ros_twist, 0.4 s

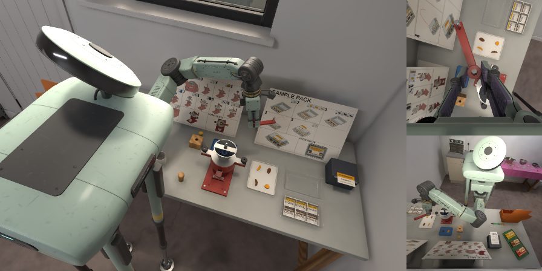R 485 -419 291, 7 -25 -97, -97 -25 0, 27. Base. Camera -296 -394 1004, 65 15 -74, 30 -95 7

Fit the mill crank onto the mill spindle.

twist: {linear: {x: -0.084, y: 0.103, z: -0.038}, angular: {x: 0.00, y: -0.01, z: -0.60}}
gripper: {position: 0.017}
cmd_vel: {linear: {x: 0.001, y: 0.001}, angular: {z: 0.000}}
